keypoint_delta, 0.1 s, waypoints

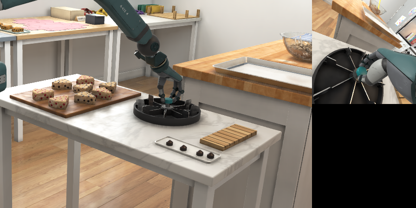R 81 471 1592, -5 99 10, 89 0 45, 23, tips 10 28 123, 24 64 125, 6 68 125. Base. Camera 534, 2 30 95, 100 -8 0

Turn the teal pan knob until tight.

R502501495510500514486500499t516532487i497487495m500483494 B500500499
